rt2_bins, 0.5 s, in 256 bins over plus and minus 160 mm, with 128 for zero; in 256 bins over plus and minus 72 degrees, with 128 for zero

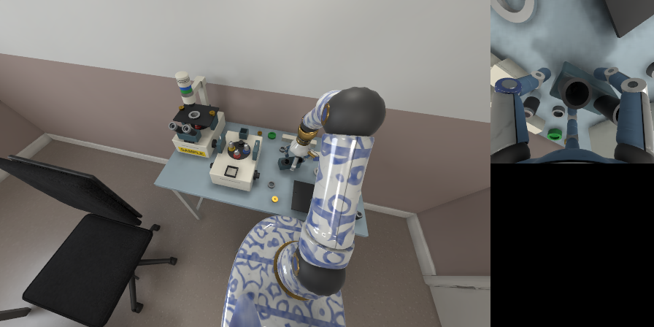R 518 12 46, 0 0 -100, -32 95 0, 75, tips 0 -46 147, 40 23 146, -39 23 147. Base. Camera 10 164 715, 55 11 -83, 19 -98 0

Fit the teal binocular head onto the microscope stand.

0 127 128 123 128 128 128 128 128 129 128 128 128 129 127 129 128 128 128 128
